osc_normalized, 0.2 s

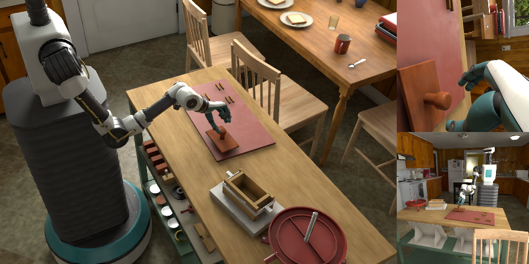R 559 -314 106, 31 -48 -82, 84 54 0, 59, tips 15 9 125, 24 83 125, 6 83 125, -10 40 66, -22 39 60. Base. Camera -68 -1368 1244, 32 65 -69, 90 -44 1

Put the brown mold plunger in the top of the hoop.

[-0.002, -0.001, -0.083, 0.000, 0.000, 0.000, -0.05, 0.000, 0.025, 0.000, 0.000, -0.033, 0.000, 0.000, -0.032, 0.000, 0.000, 0.000, 0.000, 0.000, 0.000, 0.000, 0.000, 0.000, 0.000]
